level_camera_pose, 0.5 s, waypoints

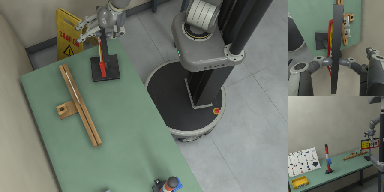R -153 1006 710, -38 92 -5, -91 -38 -16, 14, tips 0 -21 157, 30 99 175, 0 16 159, -30 99 175. Base. Camera 1310, 2 92 40, 100 -2 0
R462751427462592495409462484014t500500500i500500500m500500500r500500500 B500500500

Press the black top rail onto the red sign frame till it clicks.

R461755427461592495409461485000t500518490m500471481
